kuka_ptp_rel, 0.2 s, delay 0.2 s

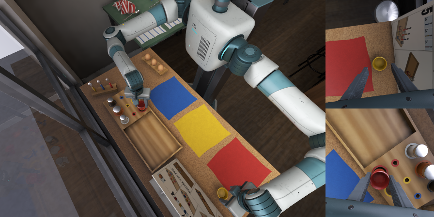R joints 79 11 -83 101 80 -97 35, 534 45 76, 1 0 -100, 80 -60 1, 52. L joints 84 94 -86 99 -90 88 -77, 415 673 108, 0 0 -100, 99 14 0, 66. Torso joints 665. Base. Camera 629 463 892, -22 -37 -91, -86 52 -1

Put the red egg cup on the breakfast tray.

R: PTP_REL {A1 -0.25, A2 -0.02, A3 -0.17, A4 -0.21, A5 -0.30, A6 0.21, A7 -0.19}
R: GRIP(49.1)
